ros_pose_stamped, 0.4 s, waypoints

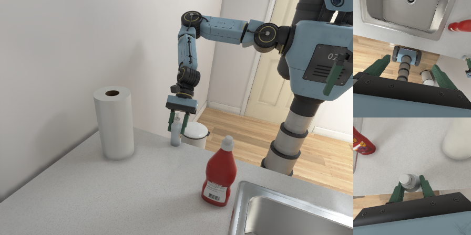R 404 -459 68, 62 7 -79, 11 -99 -1, 39. L 422 -11 328, 0 0 -100, 0 -100 0, 110. Camera 982 -241 506, -79 -30 -53, -39 92 6
right_pose: {position: {x: 0.4037, y: -0.4588, z: 0.0685}, orientation: {x: -0.944, y: -0.049, z: -0.327, w: 0.020}}
right_gripper: {position: 0.0388}
left_pose: {position: {x: 0.4217, y: -0.0113, z: 0.3278}, orientation: {x: 1.000, y: 0.000, z: 0.000, w: 0.000}}
left_gripper: {position: 0.1100}

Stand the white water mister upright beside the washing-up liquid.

right_pose: {position: {x: 0.4097, y: -0.4524, z: 0.0940}, orientation: {x: -0.943, y: -0.049, z: -0.327, w: 0.020}}
right_gripper: {position: 0.0353}
